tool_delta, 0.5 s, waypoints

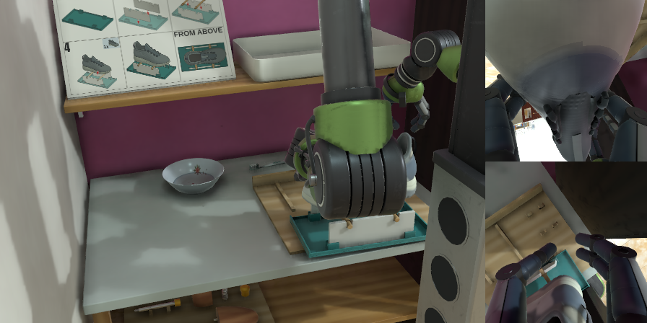R 372 473 1187, 23 90 38, 95 -11 -30, 26, tips 0 -22 145, 12 21 147, -12 21 146. L 222 546 1052, 59 72 37, -20 -31 93, 83, tips 0 46 145, 12 -60 147, -12 -48 147. Base. Camera 1458, -2 42 91, 100 5 0

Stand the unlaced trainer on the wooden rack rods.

R500501500500500500499t500501500i500500500m500500500 L510498513501500501486t500476497i500522501m500520499 B500500500
